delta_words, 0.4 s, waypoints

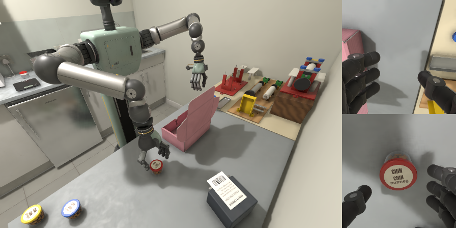R -88 536 403, 14 98 -13, 69 0 73, 72, tips 0 -46 145, 23 44 147, 0 44 147, -23 44 147. L 169 439 877, 10 97 -21, 70 8 71, 49, tips 0 34 145, 23 -33 146, 0 -33 147, -23 -33 146. Base. Camera 613, -2 59 80, 100 4 0

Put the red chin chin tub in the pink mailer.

R down 37 away 1 tipaway 0 close 10t500507500i500494500m500494500r500494500 L right 0 open 1t500500500i500500500m500500500r500500500 B500500500
